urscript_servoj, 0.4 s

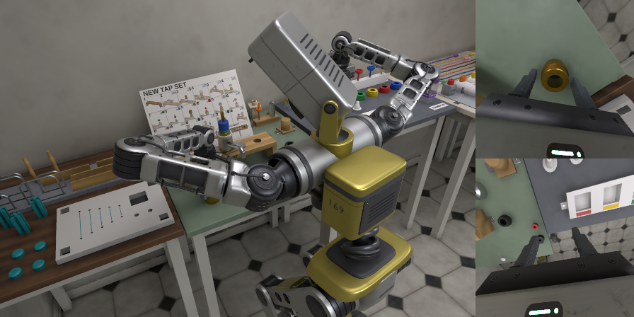R joints 124 77 -100 108 -75 110 -137, 361 -380 981, 1 0 -100, -18 -98 0, 65. L joints 119 51 -126 123 99 -70 85, 362 204 825, 0 0 -100, -34 94 0, 67. Torso joints 287. Base. Camera -442 565 1535, 71 -42 -56, -56 -83 -8
servoj([2.1698, 1.3459, -1.7418, 1.8805, -1.3174, 1.9190, -2.3963]) # right
rq_move(104) # right
servoj([2.0789, 0.8907, -2.1915, 2.1536, 1.7269, -1.2294, 1.4887]) # left
rq_move(99) # left
set_torso([0.287])
set_base([0.000, 0.000, 0.0000])

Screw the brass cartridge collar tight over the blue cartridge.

servoj([2.1716, 1.3444, -1.7406, 1.8782, -1.3156, 1.9221, -2.3963]) # right
servoj([2.0041, 0.9003, -2.1659, 2.1506, 1.6663, -1.2215, 1.5051]) # left
set_torso([0.285])
set_base([0.000, 0.000, 0.0002])
